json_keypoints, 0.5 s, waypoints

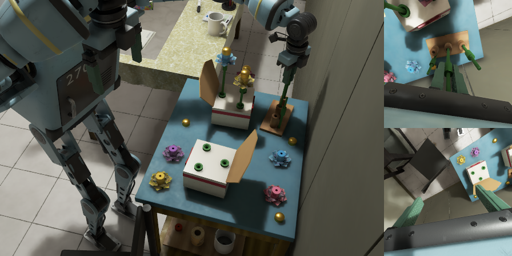R 395 -174 559, 0 0 -100, 0 100 0, 110. L 592 428 204, 1 -1 -100, 31 95 -1, 16. Base. Camera 842 -602 1055, -35 57 -74, 84 54 1
{"right": {"points": [395.1, -174.1, 678.8, 395.2, -238.9, 558.7, 395.4, -108.9, 559.0]}, "left": {"points": [591.0, 429.0, 323.7, 597.2, 444.7, 203.6, 586.3, 410.8, 203.9]}, "base": [0.0, 0.0, 0.000]}

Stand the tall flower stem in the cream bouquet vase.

{"right": {"points": [394.9, -174.1, 678.9, 395.2, -238.9, 558.8, 395.3, -108.9, 559.1]}, "left": {"points": [591.2, 429.1, 364.3, 596.9, 443.3, 244.1, 586.9, 412.3, 244.4]}, "base": [-0.1, 0.0, 0.000]}
